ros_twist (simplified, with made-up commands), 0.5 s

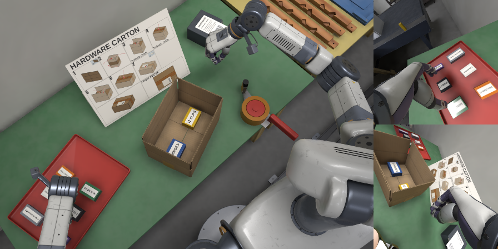R 605 -174 1038, -1 -3 -100, 42 91 -4, 0, tips 15 41 124, 21 51 126, 4 50 125, -13 51 122, -28 53 110. L 445 507 929, 23 -19 -96, 37 -89 26, 80, tips 15 1 125, 24 -94 126, 6 -94 125, -10 -40 66, -21 -39 59. Base. Camera 103 247 2030, 33 -19 -93, -52 -86 0

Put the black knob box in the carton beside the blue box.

right_twist: {linear: {x: 0.000, y: 0.000, z: 0.000}, angular: {x: 0.00, y: 0.00, z: 0.00}}
right_gripper: {position: 0.000}
right_thumb: {thumb_x: 0.000, thumb_y: 0.000, thumb_z: 0.000}
right_index: {index_x: 0.000, index_y: 0.000, index_z: 0.000}
right_middle: {middle_x: 0.000, middle_y: 0.000, middle_z: 0.000}
right_ring: {ring_x: 0.000, ring_y: 0.000, ring_z: 0.000}
right_little: {little_x: 0.000, little_y: 0.000, little_z: 0.000}
left_twist: {linear: {x: -0.001, y: 0.006, z: -0.049}, angular: {x: 0.00, y: 0.00, z: 0.01}}
left_gripper: {position: 0.080}
left_thumb: {thumb_x: 0.000, thumb_y: 0.000, thumb_z: 0.000}
left_index: {index_x: 0.000, index_y: 0.000, index_z: 0.000}
left_middle: {middle_x: 0.000, middle_y: 0.000, middle_z: 0.000}
left_ring: {ring_x: 0.000, ring_y: 0.000, ring_z: 0.000}
left_little: {little_x: 0.000, little_y: 0.000, little_z: 0.000}
cmd_vel: {linear: {x: 0.000, y: 0.000}, angular: {z: 0.000}}
